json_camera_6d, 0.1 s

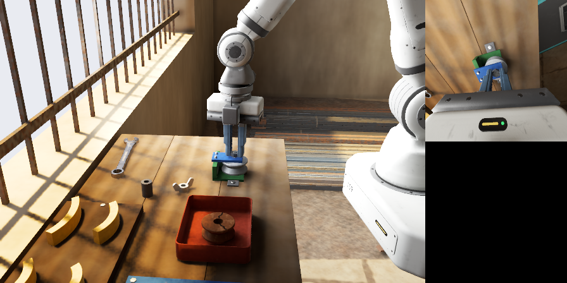R 49 19 938, 1 91 41, 95 12 -28, 16. Camera 456, -1 -91 -41
{"arm": {"position": [0.049, 0.019, 0.938], "rotation": [0.301, -0.390, 0.870, 0.953, 0.116, -0.278], "gripper": 0.016}}

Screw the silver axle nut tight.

{"arm": {"position": [0.049, 0.018, 0.938], "rotation": [0.729, -0.285, 0.623, 0.685, 0.296, -0.666], "gripper": 0.010}}
